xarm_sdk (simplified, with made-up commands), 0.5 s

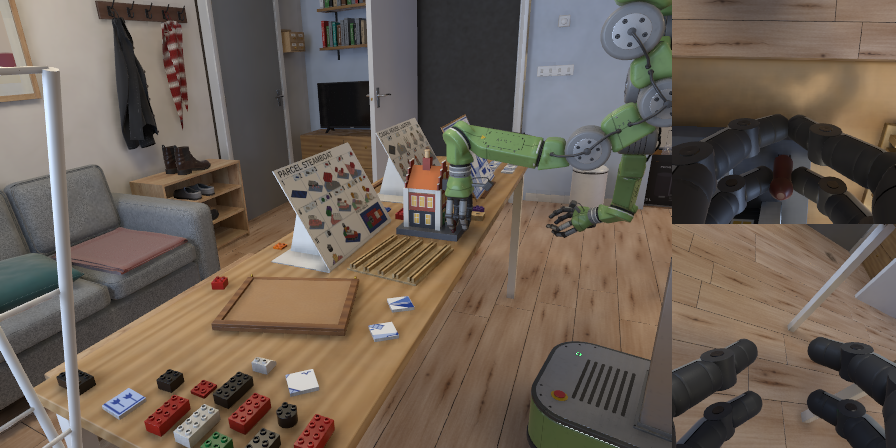R 322 -363 636, 88 -22 -42, 5 -84 55, 29, tips 18 -23 147, 18 22 147, -18 22 147, -18 -22 147. L 437 245 811, 0 -4 -100, -16 99 -4, 0, tips 18 8 146, 18 -4 146, -18 -13 146, -18 12 146. Base. Camera -82 1417 1278, 61 -72 -34, -78 -63 -7
right.set_servo_cartesian([321.6, -363.4, 636.0, 127.5, -46.5, 46.9])
right.set_gripper_position(198)
right.move_thumb(18.4, -23.0, 146.5)
right.move_index(18.4, 22.4, 146.6)
right.move_middle(-18.4, 22.4, 146.6)
right.move_ring(-18.4, -22.5, 146.6)
left.set_servo_cartesian([436.6, 245.0, 810.6, -177.8, -0.5, -170.7])
left.set_gripper_position(0)
left.move_thumb(18.3, 8.5, 146.0)
left.move_index(18.4, -4.5, 146.2)
left.move_middle(-18.4, -13.2, 146.4)
left.move_ring(-18.4, 11.7, 146.4)
base.move(0.0, 0.0, 0.0)

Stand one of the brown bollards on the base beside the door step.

right.set_servo_cartesian([321.8, -363.3, 636.0, 127.5, -46.5, 46.9])
right.set_gripper_position(201)
right.move_thumb(18.4, -22.9, 146.6)
right.move_index(18.4, 22.7, 146.7)
right.move_middle(-18.4, 22.7, 146.7)
right.move_ring(-18.4, -22.8, 146.7)
left.set_servo_cartesian([437.3, 245.1, 804.4, -177.7, -0.4, -170.7])
left.set_gripper_position(85)
left.move_thumb(18.3, 17.1, 146.5)
left.move_index(18.4, -16.2, 146.5)
left.move_middle(-18.4, -16.7, 146.4)
left.move_ring(-18.4, 16.8, 146.4)
base.move(0.0, 0.2, 0.0)
